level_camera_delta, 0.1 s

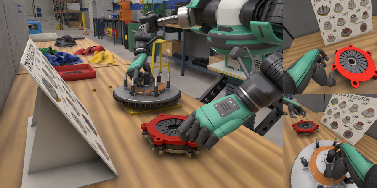R 19 277 894, 35 90 -27, -62 0 -78, 19, tips 18 24 107, 17 72 108, 6 45 63, -10 43 56, -22 41 51. L 127 279 496, -17 89 41, 93 0 37, 27, tips 16 -18 107, 16 -76 108, 6 -43 74, -10 -40 66, -21 -39 60. Base. Camera 342, 0 32 95, 100 1 0

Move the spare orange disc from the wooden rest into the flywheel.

R500502501500500500503t500498500i500502500m500500500r500500500l500500501 L500500500500500500501t500500500i500499500m500500500r500500499l500500500 B500500500
